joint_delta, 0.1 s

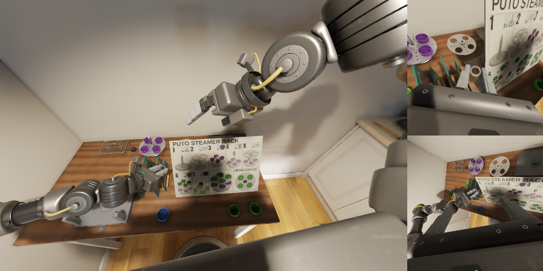R joints 123 34 -76 144 -68 6 22, 395 -79 1301, 39 50 -77, 27 -87 -42, 110. L joints 51 50 -90 131 -6 -45 -112, 463 113 986, 60 -57 -56, -69 -72 0, 24. Torso joints 841. Base. Camera 130 -14 1537, 67 -12 -73, -18 -98 0

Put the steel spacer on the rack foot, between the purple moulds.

R499500500499500500499500 L571490506426424575584496
